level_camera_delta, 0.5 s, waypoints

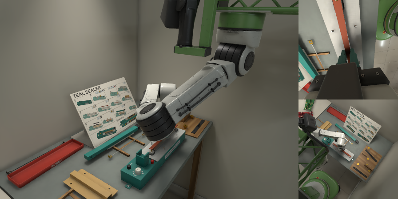R 98 522 844, 0 100 0, 84 0 -54, 15. Base. Camera 617, 1 37 93, 100 -3 0

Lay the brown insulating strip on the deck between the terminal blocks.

R500508500500500500485 B500500500
